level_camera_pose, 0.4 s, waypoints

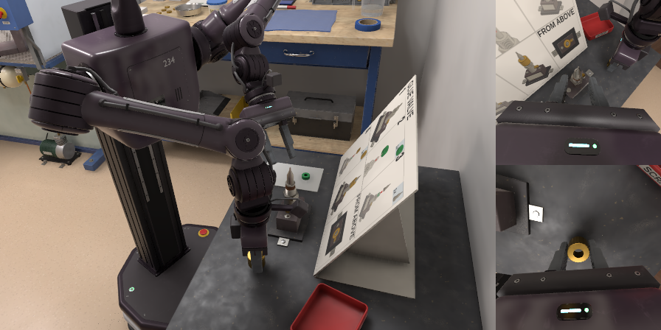R -26 643 538, 0 100 0, -1 0 -100, 35. L 40 502 700, 28 71 -65, -92 0 -39, 36. Base. Camera 670, -4 60 80, 100 7 0
R494661385500600500499500400035 L510626425528571435408500461036 B500500500

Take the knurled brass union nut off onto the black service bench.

R495664384500600500499500400000 L513632419528571435408500461036
